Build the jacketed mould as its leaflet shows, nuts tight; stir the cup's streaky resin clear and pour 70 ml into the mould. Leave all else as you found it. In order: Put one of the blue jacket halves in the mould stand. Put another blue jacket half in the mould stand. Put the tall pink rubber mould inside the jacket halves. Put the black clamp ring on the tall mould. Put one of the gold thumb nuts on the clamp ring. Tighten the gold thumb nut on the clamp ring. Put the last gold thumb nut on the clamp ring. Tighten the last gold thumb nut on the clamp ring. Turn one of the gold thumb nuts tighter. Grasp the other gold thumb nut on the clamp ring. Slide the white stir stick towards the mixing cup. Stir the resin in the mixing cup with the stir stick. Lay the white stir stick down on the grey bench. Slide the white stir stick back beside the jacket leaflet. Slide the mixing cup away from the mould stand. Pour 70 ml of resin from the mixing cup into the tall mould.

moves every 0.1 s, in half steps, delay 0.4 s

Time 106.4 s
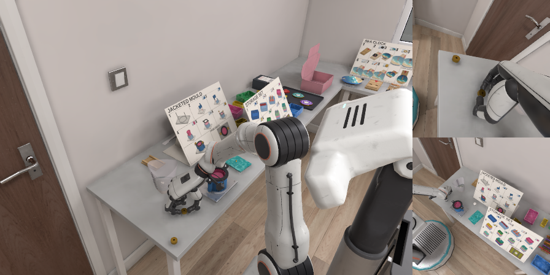C534 R479720441500600500403500477008t525544654i525586656m509562594r486558584l470558576e544591381

hold
R500490500m500501499r500502499
R502478500
R504458502500502500500
R509438509500504500500
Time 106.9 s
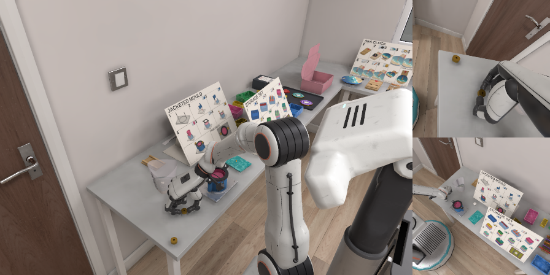C534 R479720441500600500403500477009t525544654i525586656m509564590r485560580l469560572e544591381

R520414524500512500500
R535402537500520500500
R547406553500528500500
R560420566498534498500
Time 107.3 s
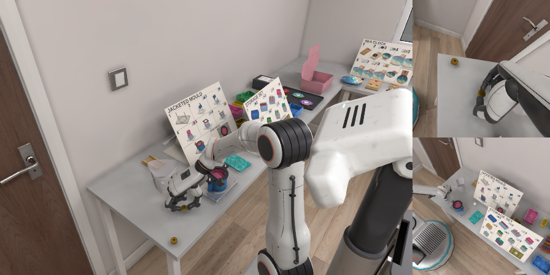C534 R480714441500600500402500478009t524545654i525586656m509565589r486561579l469560572e545591378

R569446579498542498500
R576470585498546498500
R580488588498548498500
R582496592500548498500
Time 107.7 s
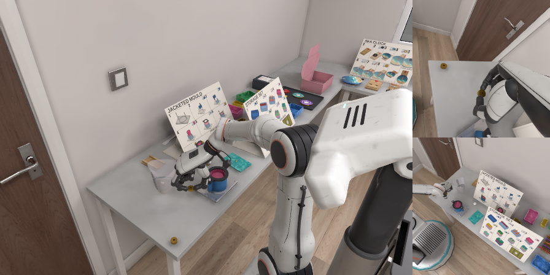C534 R488695450499600501400499495009t524545654i525586656m509565589r486561579l469560572e550588369

R582500592502548498500
R580502590502548498500
R567514576502542498500
R551526555502530498500
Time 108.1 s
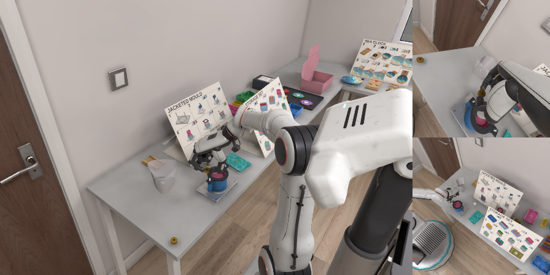C534 R504689469499600498404500528009t524545654i525586656m509565589r486561579l469560572e552588369

R529530531504518496500
R511526509
R500514500
hold
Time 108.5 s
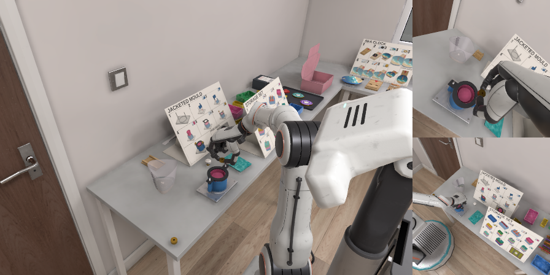C534 R520691486499600498418500557009t524545654i525586656m509565589r486561579l469560572e554589375

hold
hold
R500502498
R500506498502500500500
